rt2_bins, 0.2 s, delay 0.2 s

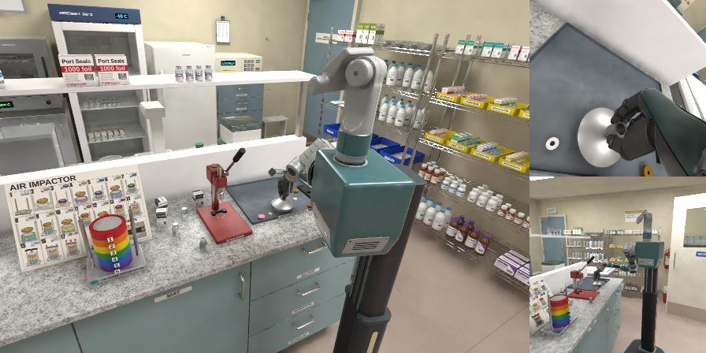R 51 -587 71, 0 1 -100, 7 -100 -1, 17, tips 15 31 124, 21 62 125, 4 64 125, -12 59 122, -28 61 109. Base. Camera 370 620 789, -17 -88 -45, -99 16 5

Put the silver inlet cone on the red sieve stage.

0 128 128 128 128 128 128 251 128 132 127 128 126 128 128 127 128 128 128 128 128 128 128 128 128 128
